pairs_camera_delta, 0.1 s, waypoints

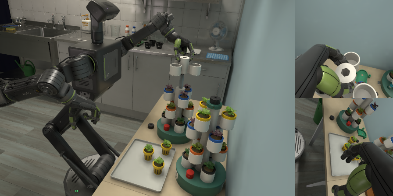R -239 96 852, -6 90 43, 77 -23 60, 63, tips 15 8 124, 24 85 126, 6 86 125, -10 40 66, -22 39 60. L 180 -189 1083, 9 99 -7, -96 7 -26, 39, tips 15 -19 124, 24 -72 125, 6 -73 125, -10 -43 56, -22 -41 51. Base. Camera 734, 6 -90 -44

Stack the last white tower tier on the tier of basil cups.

R: position x=+0 y=+0 z=+0 rotation rx=+0.0 ry=+0.1 rz=-0.1 grip=+1 thumb thumb_x=+0 thumb_y=+0 thumb_z=+0 index index_x=+0 index_y=+1 index_z=+0 middle middle_x=+0 middle_y=+0 middle_z=+0 ring ring_x=+0 ring_y=+0 ring_z=+0 little little_x=+0 little_y=+0 little_z=+0 | L: position x=-1 y=+13 z=+6 rotation rx=-0.4 ry=+1.1 rz=+0.0 grip=-14 thumb thumb_x=+2 thumb_y=-21 thumb_z=-4 index index_x=-1 index_y=+10 index_z=-2 middle middle_x=+0 middle_y=+10 middle_z=-2 ring ring_x=+0 ring_y=+0 ring_z=+0 little little_x=+0 little_y=+0 little_z=+0 | base forward=+0 left=+0 turn_left=+0.0
